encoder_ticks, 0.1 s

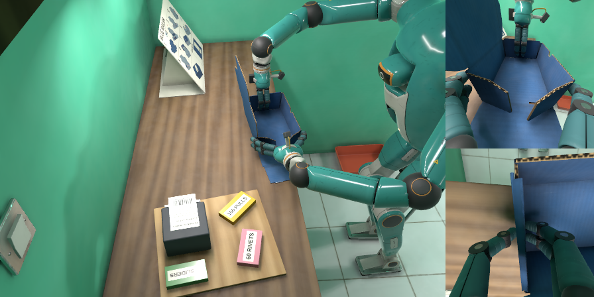R joints 86 41 -64 75 80 -89 -46, 564 -121 35, -1 2 -100, -12 99 2, 11, tips 0 -12 145, 12 16 146, -12 16 147. L joints 48 51 -39 82 137 -51 3, 531 97 52, 15 -96 -23, -99 -16 2, 126, tips 0 87 138, 12 -86 139, -12 -86 139. Torso joints 451. Base. Camera 694 1060 907, 2 -73 -68, -100 3 -6
3027,2512,1325,2905,2953,1037,1527,11,0,-12,145,12,16,146,-12,16,147,2592,2623,1609,2976,3610,1468,2081,126,0,87,138,12,-86,139,-12,-86,139,451,0,0,2048

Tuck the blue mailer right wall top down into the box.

3026,2511,1325,2903,2952,1038,1526,7,0,-10,144,12,15,146,-12,16,146,2599,2612,1603,2973,3603,1475,2085,126,0,87,138,12,-87,139,-12,-86,140,451,0,0,2048
